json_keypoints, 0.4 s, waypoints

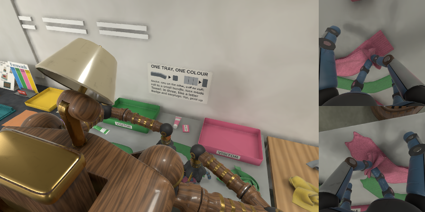R 424 -330 849, 0 0 -100, 81 59 0, 2, tips 0 -12 175, 116 0 177, 0 10 173, -116 0 177. L 525 -122 849, 0 0 -100, -13 99 0, 0, tips 0 9 180, 115 0 177, 0 -10 179, -116 0 177. Base. Camera -244 -368 1908, 75 28 -60, 35 -94 -1
{"right": {"points": [424.0, -330.8, 968.7, 414.8, -336.8, 848.7, 432.7, -323.8, 848.7], "thumb": [0.0, -11.7, 174.7], "index": [115.8, 0.2, 176.6], "middle": [-0.2, 10.1, 173.3], "ring": [-115.8, 0.0, 177.1]}, "left": {"points": [524.7, -121.9, 969.1, 523.6, -112.0, 849.1, 526.1, -131.9, 849.1], "thumb": [0.0, 9.5, 179.7], "index": [115.3, 0.0, 177.0], "middle": [0.2, -9.8, 179.3], "ring": [-115.7, 0.0, 177.1]}, "base": [0.0, 0.0, 0.000]}

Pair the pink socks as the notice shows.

{"right": {"points": [422.5, -329.5, 964.8, 413.6, -336.4, 844.9, 429.8, -324.6, 844.7], "thumb": [0.0, -6.9, 171.9], "index": [115.5, 0.3, 176.8], "middle": [-0.4, 4.0, 169.8], "ring": [-116.0, 0.0, 176.7]}, "left": {"points": [523.6, -121.8, 966.3, 522.8, -112.2, 846.2, 525.1, -132.1, 846.3], "thumb": [0.0, -21.5, 157.6], "index": [116.0, 0.0, 176.9], "middle": [0.0, 30.6, 145.5], "ring": [-115.6, 0.0, 177.1]}, "base": [0.3, -0.2, 0.000]}
